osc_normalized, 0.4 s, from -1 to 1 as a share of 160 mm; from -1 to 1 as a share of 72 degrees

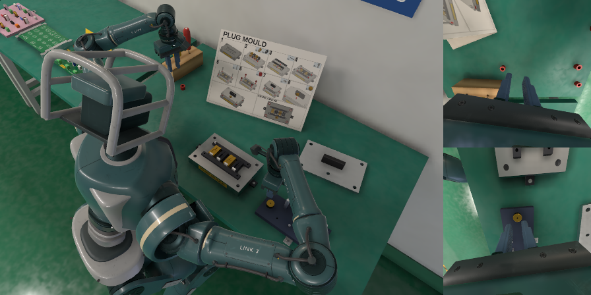R 373 -220 107, 0 0 -100, 91 42 0, 20. L 383 394 178, 3 0 -100, -100 -1 -3, 24. Base. Camera -48 -517 944, 37 49 -79, 82 -57 2

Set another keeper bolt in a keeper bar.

[0.019, -0.502, -0.105, -0.004, -0.002, 0.070, 0.63, 0.000, 0.000, 0.000, 0.000, 0.000, 0.000, 0.57, 0.000, 0.000, 0.000]
